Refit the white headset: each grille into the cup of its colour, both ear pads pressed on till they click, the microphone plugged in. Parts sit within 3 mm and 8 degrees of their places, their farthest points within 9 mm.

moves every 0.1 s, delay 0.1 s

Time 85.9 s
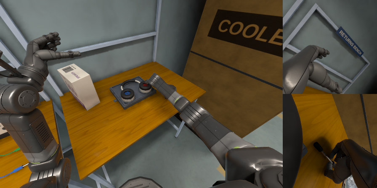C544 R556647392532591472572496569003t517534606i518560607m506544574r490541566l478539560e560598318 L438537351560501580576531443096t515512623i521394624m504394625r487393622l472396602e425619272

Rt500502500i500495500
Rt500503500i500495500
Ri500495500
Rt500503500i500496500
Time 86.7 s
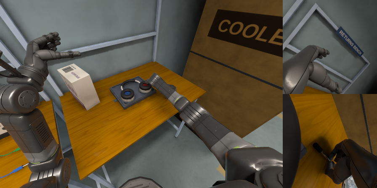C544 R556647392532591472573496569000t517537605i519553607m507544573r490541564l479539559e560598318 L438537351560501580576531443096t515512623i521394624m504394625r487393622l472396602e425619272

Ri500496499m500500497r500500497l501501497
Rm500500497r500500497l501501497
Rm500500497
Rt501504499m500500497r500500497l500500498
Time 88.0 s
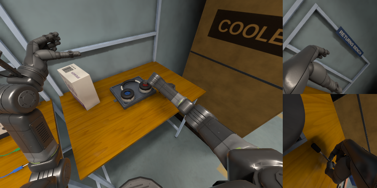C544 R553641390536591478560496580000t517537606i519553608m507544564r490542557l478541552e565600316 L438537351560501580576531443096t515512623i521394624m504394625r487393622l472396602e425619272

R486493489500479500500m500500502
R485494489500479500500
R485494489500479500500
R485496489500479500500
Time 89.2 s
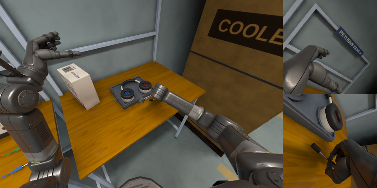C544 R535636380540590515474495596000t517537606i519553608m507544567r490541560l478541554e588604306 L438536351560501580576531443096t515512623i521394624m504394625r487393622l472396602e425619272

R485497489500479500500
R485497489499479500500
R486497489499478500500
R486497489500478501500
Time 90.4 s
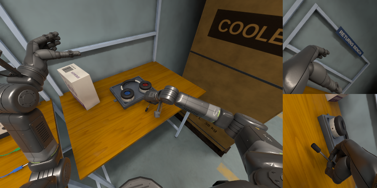C544 R517634369514590540409496541000t517537606i519553608m507544567r490541560l478541554e600596303 L438536351560501580576531443096t515512623i521394624m504394625r487393622l472396602e425619272

R486497490500479500500
R487497491500479500500t500502500m500500501l501499501
R486498490500478500500t500501500
R486497491500479500500
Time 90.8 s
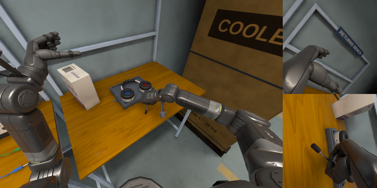C544 R511633366502590543401496514000t517537606i519553608m507544567r490541560l479540554e601593305 L438536351560501580576531443096t515512623i521394624m504394625r487393622l472396602e425619272

R485498491499479500500
R485498492499479501500
R485498493500478501500t500502499
R485499493500478500500i501497498
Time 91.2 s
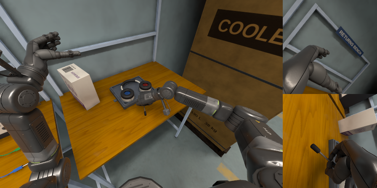C544 R506633364491591541401495489000t517537606i519553608m507544567r490541560l479540554e599591308 L438536351560501580576531443096t515512623i521394624m504394625r487393622l472396602e425619272

R484499493500478500500
R485500494500479500500e484498511
R486500496500480500500
R488501499500483500500
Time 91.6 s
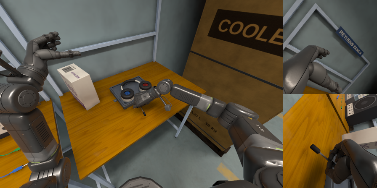C544 R500633361480591537408495461000t517537606i520553608m507544567r490541560l479540554e594591311 L438537351560501580576531443096t515512623i521394624m504394625r487393622l472396602e425619272

R489503500500485500500
R492504503500489500500
R495504504500493500500
R498502503501497500500
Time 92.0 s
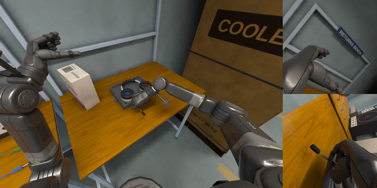C544 R496635362473591532417495444000t517537606i520553608m507544567r490541560l479540554e586592315 L438537351560501580576531443096t515512623i521394624m504394625r487393622l472396602e425619272

hold
hold
R500499499500500500500
hold
hold
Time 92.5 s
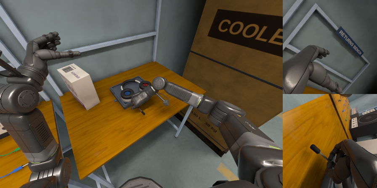C544 R495636363472590533418496443000t517537606i520553608m507544567r490541560l479540554e586592315 L438537351560501580576531443096t515512623i521394624m504394625r487393622l472396602e425619272

R500498500499501499500
R499498500497502498500
R498498501496503497500
R498499501495503496500
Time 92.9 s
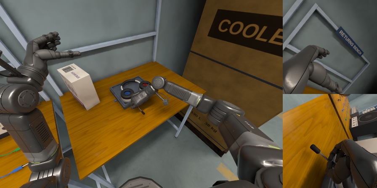C544 R495635363475592530417495445000t517537606i520553608m507544567r490541560l479540554e585591316 L438537351560501580576531443096t515512623i521394624m504394625r487393622l472396602e425619272

R498499501495503496500
hold
R498499501498501499500
R498499502
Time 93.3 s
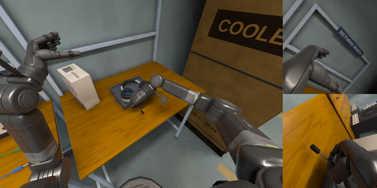C544 R495636363479594526415496447000t517537606i520553608m507544567r490541560l479540554e582590317 L438537351560501580576531443096t515512623i521394624m504394625r487393622l472396602e425619272

R497498503
R497498503
R497499503
R497499503
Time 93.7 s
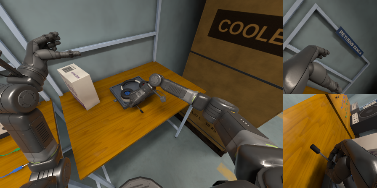C544 R493636365479594525415496447000t517537606i520553608m507544567r490541560l479540554e580590318 L438537351560501580576531443096t515512623i521394624m504394625r487393622l472396602e425619272

R497499503t501503499
R497498503
R498498502
hold
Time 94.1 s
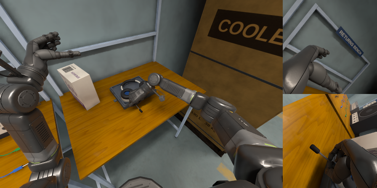C544 R492636366479594525415496447000t518537606i520553608m507544567r490541560l479540554e579590319 L438537351560501580576531443096t515512623i521394624m504394625r487393622l472396602e425619272

hold
R500499499
hold
R499499500
R498499501
R497499503
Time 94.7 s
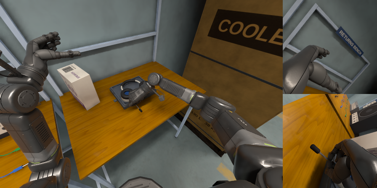C544 R492635367479594526415496447000t518537606i520553608m507544567r490541560l479540554e578590319 L438537351560501580576531443096t515512623i521394624m504394625r487393622l472396602e425619272

R497499504
R497499504
R496499504
R496499505
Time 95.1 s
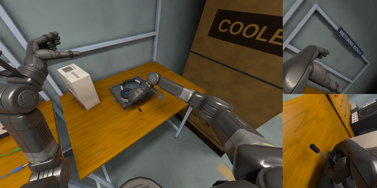C544 R491636368479594525415496447000t518537606i520553608m507544567r490541560l479540554e576590320 L438537351560501580576531443096t515512623i521394624m504394625r487393622l472396602e425619272

R496499506m500500499l500501499
R496499506t500504498i500496498m500500498r500501498
R495498506m500500497l500501498
R494499508t500505498i501495497r500501498l500501498
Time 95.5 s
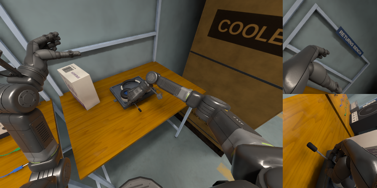C544 R490636370479595525415495447000t519537606i519553607m507544566r490542559l478541554e573589321 L438536351560501580576531443096t515512623i521394624m504394625r487393622l472396602e425619272

R493499510i501495498m500501498r500501498
R492499512r500501498l500500499
R499500501500500500500m500501499l500500499
R499499501501501500500
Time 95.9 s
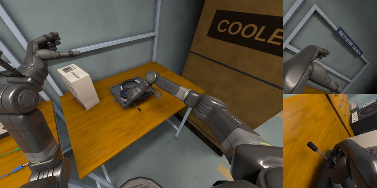C544 R489636371479595525416495447000t519537605i520552606m507545564r490543557l478542552e571589322 L438536351560501580576531443096t515512623i521394624m504394625r487393622l472396602e424619273

R499500502
R498500502
hold
hold
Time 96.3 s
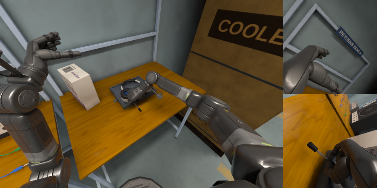C544 R490635370480595525415496447000t519537606i520552607m507545563r490543556l478542551e574590321 L438536351560501580576531443096t515512623i521394624m504394625r487393622l472396602e425619272

R499499501
R500499499
R502499497
R503500495
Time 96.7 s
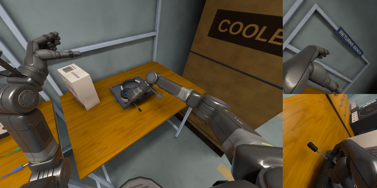C544 R490635369480594526415496447000t519537606i519552608m507545563r490543556l478542551e575590320 L438537351560501580576531443096t515512623i521394624m504394625r487393622l472396602e425619272

R503500495m500500499
Rt500503499i500497498m500499500
Ri500496498m500499501r500500501l501500501
Rt501504498i501496497
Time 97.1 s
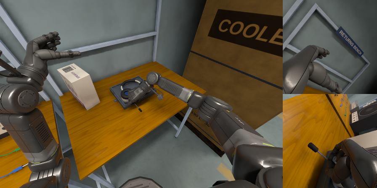C544 R491635368480594526415496447000t517537606i519552608m507544564r490543557l478542552e576590320 L438537350560501580576531443096t515512623i521394624m504394625r487393622l472396602e425619272

Ri501495497
Rt501502499i501498498
R501499497t500500501i499500500m500500499r500500499l500500499
Rt500499500i500501500
R501499497t500498500i499502500
R501497498t501498499i500503500
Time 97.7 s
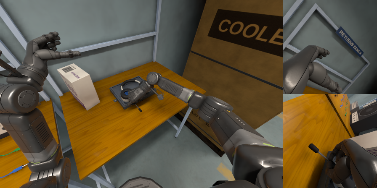C544 R491635368480595525415496447000t517536606i519554608m507544563r490543556l478542551e576590319 L438537350560501580576531443096t515512623i521394624m504394625r487393622l472396602e425619272

R500492499t501497500i500503500
R501484500t500492501i499510500m500499504r500500503l500499503
R502477500t499487501i498514500m500500506r500499504
R508472501t498484501i497517500m500500506l501497504
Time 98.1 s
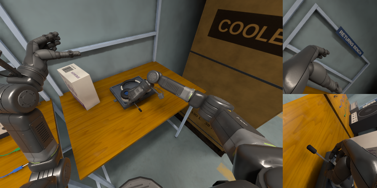C544 R492631368480595526415496447011t517528607i518564608m507544566r490542559l478541553e577588320 L438537351560501580576531443096t515512623i521394624m504394625r487393622l472396602e425619272

R516467503t497486506i497517504m499500506r500497504l501499504
R527468506t497485513i498517512m499500505r500498504l500500503
R536470509t499483515i499518516l500500503
R543473511t501481511i500514512m500500502r500500502e524484497
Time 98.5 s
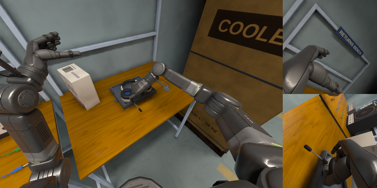C544 R499620370480594526415496447038t514511617i515584617m506544573r490540563l478540557e581584320 L438537351560501580576531443096t515512623i521394624m504394625r487393622l472396602e425619272

R545476511i501509505r500500502e524485495
R542480510i500506501l500500501e521487495
R537484509t500498500i500504500r500500502
R531487507500500500500
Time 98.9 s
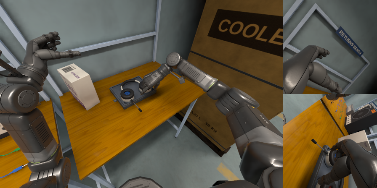C544 R518611374479594526415496447062t516495625i515599626m506544574r490540566l478539559e592578318 L438536351560501580576531443096t515512623i521394624m504394625r487393622l472396602e425619272

R524489506
R516492503
R507496501
hold
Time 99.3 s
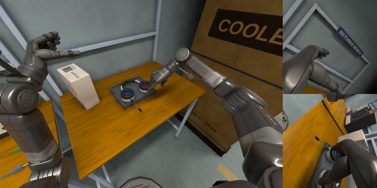C544 R525608376479594526415496447062t515494625i515599626m506544574r490540566l478539559e595576317 L438536351560501580576531443096t515512623i521394624m504394625r487393622l472396602e425619272

hold
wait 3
R499499498
hold
hold
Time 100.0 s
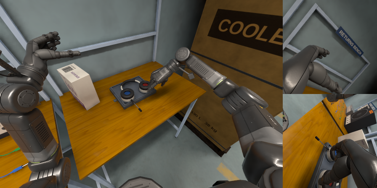C544 R525608376479594526415496447062t515494625i515599626m506544574r490540566l478539559e595576317 L438536351560501580576531443096t515512623i521394624m504394625r487393622l472396602e425619272

hold
hold
hold
hold
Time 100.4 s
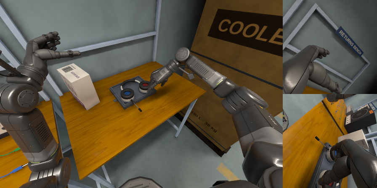C544 R525608376479594526415496447062t515494625i515599626m506544574r490540566l478539559e595576317 L438536351560501580576531443096t515512623i521394624m504394625r487393622l472396602e425619272

hold
hold
hold
hold
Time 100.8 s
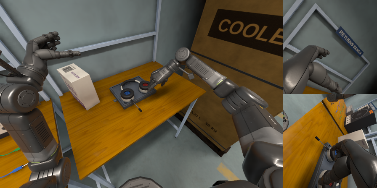C544 R525608376479594526415496447062t515494625i515599626m506544574r490540566l478539559e595576317 L438536351560501580576531443096t515512623i521394624m504394625r487393622l472396602e425619272

done
